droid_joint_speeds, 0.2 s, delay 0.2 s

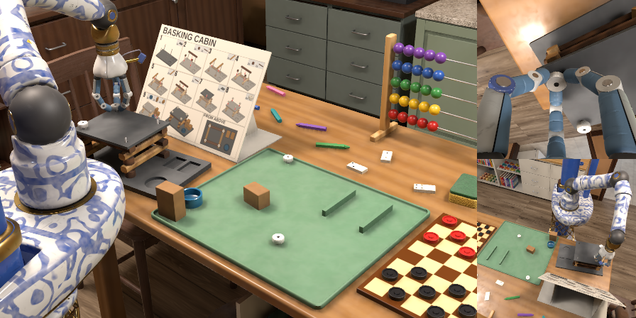R joints -56 55 -55 91 50 61 143, 540 184 131, 0 0 -100, -92 -40 0, 21, tips 0 -18 146, 15 10 146, -16 9 147. Torso joints 532. Base. Camera -786 -801 840, 79 37 -48, 41 -91 -4

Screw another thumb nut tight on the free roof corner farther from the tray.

[-0.04, 0.06, -0.09, 0.00, 0.10, 0.05, 0.18, 0.83, 0.000, -0.013, 0.004, 0.013, 0.005, 0.005, -0.010, 0.007, 0.003, 0.000, 0.000, 0.000, 0.00]
